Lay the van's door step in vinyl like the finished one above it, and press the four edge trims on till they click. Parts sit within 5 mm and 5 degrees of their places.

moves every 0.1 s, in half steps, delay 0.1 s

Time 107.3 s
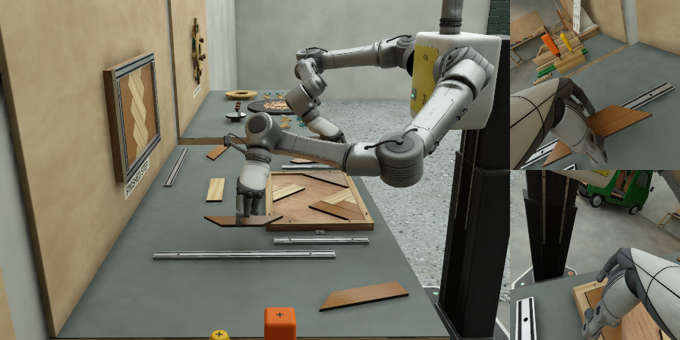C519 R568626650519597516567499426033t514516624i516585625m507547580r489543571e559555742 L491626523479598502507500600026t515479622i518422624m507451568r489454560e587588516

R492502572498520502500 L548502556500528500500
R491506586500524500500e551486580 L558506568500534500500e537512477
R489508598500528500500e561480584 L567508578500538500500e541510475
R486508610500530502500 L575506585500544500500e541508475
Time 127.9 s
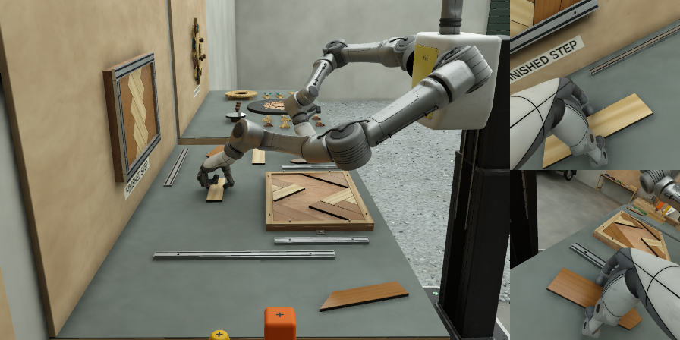C519 R558643696521598503512500401026t515520623i517577623m507547578r489543569e590552778 L467643624500598521600500500026t515480623i517423623m507453577r489456569e562590557

R502494498t501508498i501494498m500500497r500500497 L502494500m500500497r500499497
R502486498t501508498i501493498m500500497r500501497 L502486498t500494498i501506498
R502476498t501509498i501491498m500500497 L502476498t501493498i501507498m500500497r500499498
R504464498t501510498i501490497m500500497r500501497 L502462498t501492498i501508497r500500498e490478494
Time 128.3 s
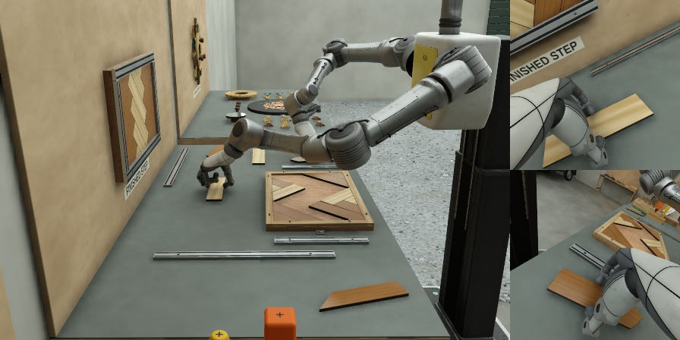C519 R558641696521598503512500401025t515521622i517578624m507547574r489544566e590550778 L467641624500598521600500500026t515480622i517423624m507453574r489455566e562589556

R502452496500502500500e502476502 L502450498t500491498i501509497m500500497r500500498
R497444484500506500500t501512497i501489496m500500497r500501497e496468500 L502438496t500490498i501510497r500499498
R487444466500512500500t501513497i502488496 L504436498t501489498m500499498r500499498
R476460437500524500500 L502444498t501488498i502511497m500499498r500499498
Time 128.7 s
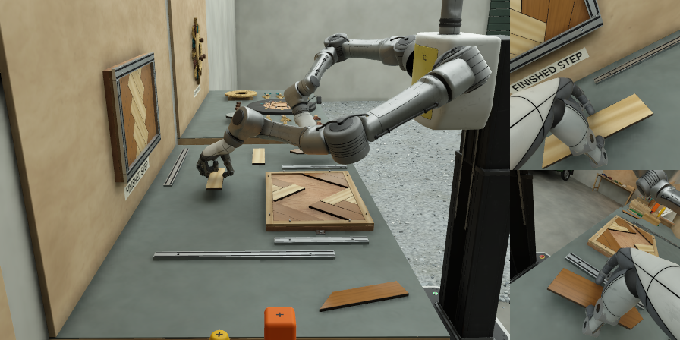C519 R557631693521598502508500400025t515521622i517578624m507547570r489545562e590544778 L467630624500598521600500500026t515480622i517423624m507452571r489454563e560583554

R465476413498534500500t501513497i502487496m500501498r500501498 L502460498t501488498i502512496m500499498r500499498
R460488395498542500500 L502478498t501488498i502513496m500500498
R456494386498546500500 Lt501488498m500500498r500500498
R456498382498546500500 Lt501488497r500500499
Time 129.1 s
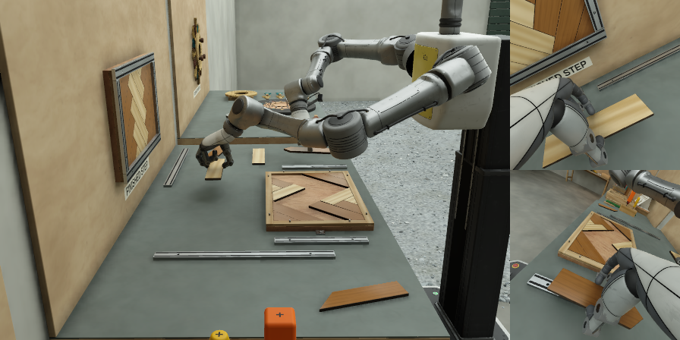C519 R549628673521598496480500402026t515521622i517578624m507548569r489546560e581546771 L467625624500598521600500500027t515480623i517423624m507452569r489454561e559581553

R456498382498546502500 Lt501487497
R456498382498546502500 Lt501487497
R456498384498548502500 Lt501487497
R456502386498546502500 Lt501487497
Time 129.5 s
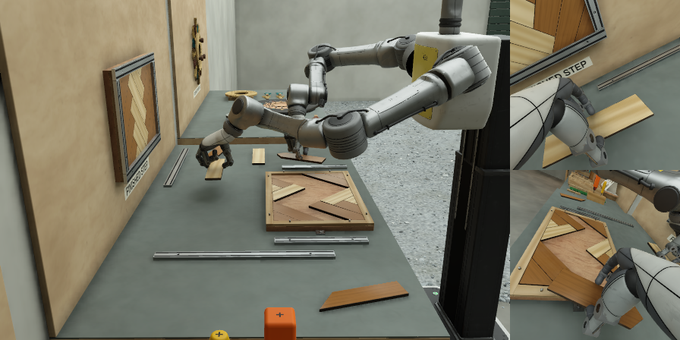C519 R539628649520597489450501413026t515521622i517578624m507548569r489546560e570559758 L467625624500598521600500500027t515480623i517423624m507452568r489454560e559581553

R460506393498544504500 Lt501487497
R467514409498536504500 Lt501487497
R474522431498528504500 Lt501487497
R487528462500518502500 Lt501487497
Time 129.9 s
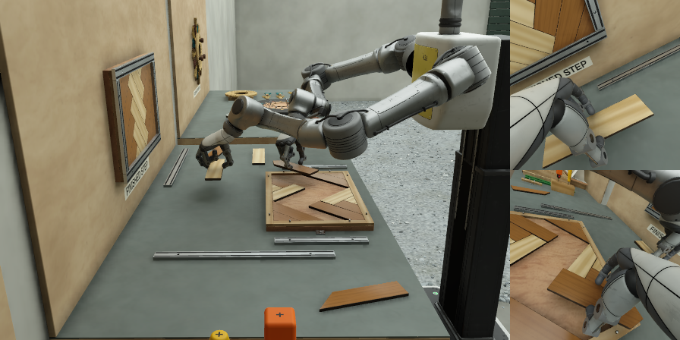C519 R532631629516597484430500429026t515521622i517578624m507548569r489546560e564575742 L467625624500598521600500500027t515480623i517423624m507452568r489454560e559581553

R496528486500508502500 Lt501487497
R500518500 Lt501487497
R502506500 Lt501487497
Lt501487497
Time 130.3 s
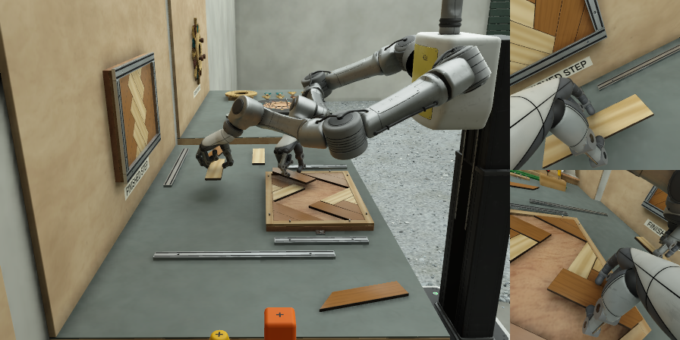C519 R531635628515598483427499431026t515521622i517578624m507548569r489546560e565580740 L467625624500598521600500500027t515480623i517423624m507452568r489454560e559581553

Lt501487497
Lt501487497
Lt501487497
R504498502e496492500 L502496502t501487497
R504498504 L504496502t501487497
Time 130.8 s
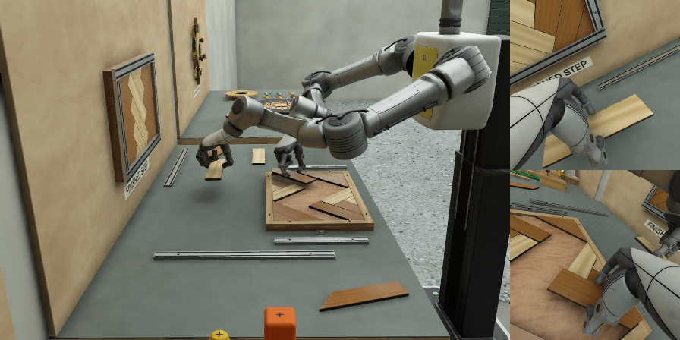C519 R531635627515598483427499431026t515521622i517578624m507548569r489546560e565579740 L467625624500598521600500500027t515480623i517423624m507452568r489454560e559581553

Lt501487497
R502498500 Lt501487497
Lt501487497
Lt501487497
R502502500 L502496500t501487497
